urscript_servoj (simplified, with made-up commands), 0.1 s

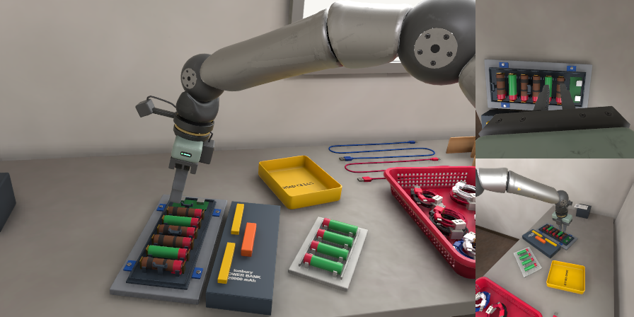R joints 42 56 -4 57 13 57 -40, 587 -478 898, 23 -4 -97, -16 -99 0, 21. Torso joints 488. Camera 604 216 1301, -17 -89 -43, -98 17 3
servoj([0.7277, 0.9786, -0.0682, 0.9907, 0.2291, 0.9883, -0.7034])
rq_move(207)
set_torso([0.488])

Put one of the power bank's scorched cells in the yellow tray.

servoj([0.7195, 1.0093, -0.0947, 0.9569, 0.2461, 0.9596, -0.6066])
